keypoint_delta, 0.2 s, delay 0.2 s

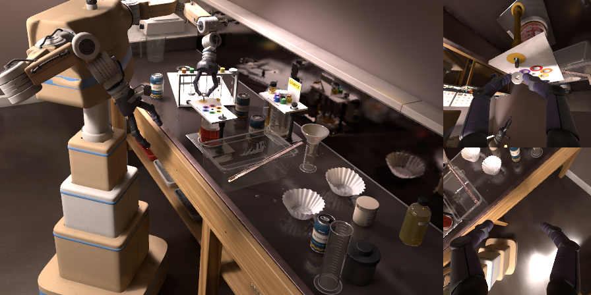R -154 689 1245, 57 82 2, -23 18 -96, 84, tips 0 -51 146, 0 50 146. L -18 846 1902, -8 76 -64, 100 4 -9, 16, tips 0 17 146, 0 -15 147. Base. Camera 1059, 3 50 86, 100 -7 0

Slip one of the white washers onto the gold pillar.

R500500500501499504499501495t500500500i500500500 L508486498467505509500492494t500495499i500510496 B500500500
